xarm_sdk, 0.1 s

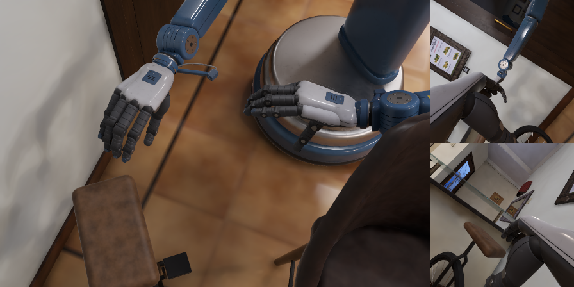R 842 246 733, 54 47 -70, 53 45 71, 110, tips 22 1 176, 29 133 178, 6 133 178, -17 133 172, -40 135 152. L 515 335 750, 62 -15 -77, -49 70 -52, 136, tips 21 16 175, 30 -149 177, 6 -149 178, -18 -150 173, -40 -147 146. Camera 890 751 1708, -20 -40 -89, -91 41 2
right.set_servo_cartesian([842.5, 246.1, 732.9, 134.4, -0.3, 130.5])
right.set_gripper_position(688)
right.move_thumb(21.8, 1.2, 176.4)
right.move_index(29.3, 132.9, 177.9)
right.move_middle(5.9, 132.9, 177.8)
right.move_ring(-17.4, 133.4, 172.5)
right.move_little(-39.5, 134.6, 152.1)
left.set_servo_cartesian([514.6, 334.9, 749.9, -146.0, 21.0, -131.7])
left.set_gripper_position(850)
left.move_thumb(21.4, 15.5, 175.3)
left.move_index(29.9, -148.5, 176.9)
left.move_middle(5.7, -149.1, 177.9)
left.move_ring(-17.7, -149.9, 172.6)
left.move_little(-39.8, -147.1, 145.8)

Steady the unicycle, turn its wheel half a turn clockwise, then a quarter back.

right.set_servo_cartesian([842.6, 246.4, 732.7, 134.4, -0.4, 130.6])
right.set_gripper_position(689)
right.move_thumb(21.7, 0.8, 176.3)
right.move_index(29.4, 133.3, 177.8)
right.move_middle(5.8, 132.4, 177.8)
right.move_ring(-17.4, 133.1, 172.5)
right.move_little(-39.8, 134.8, 151.7)
left.set_servo_cartesian([553.2, 357.1, 728.8, -141.1, 13.9, -117.2])
left.move_thumb(21.3, 15.4, 175.3)
left.move_index(29.9, -148.4, 177.0)
left.move_middle(5.6, -149.0, 177.9)
left.move_ring(-17.8, -149.9, 172.6)
left.move_little(-39.9, -147.0, 145.9)
